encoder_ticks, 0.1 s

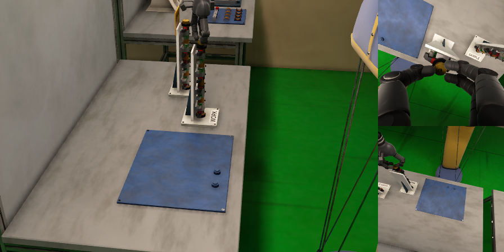R joints 111 66 -126 112 -71 1 -149, 640 -496 346, 0 0 -100, 22 -98 0, 18, tips 0 -24 159, 15 16 161, -15 18 160. Torso joints 901. Base. Camera 666 1321 1022, 1 -86 -51, -100 -1 0
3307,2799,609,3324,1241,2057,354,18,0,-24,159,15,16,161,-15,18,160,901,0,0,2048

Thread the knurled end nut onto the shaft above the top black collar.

3296,2804,623,3323,1235,2055,490,3,0,-15,155,15,13,160,-15,13,158,901,0,0,2048
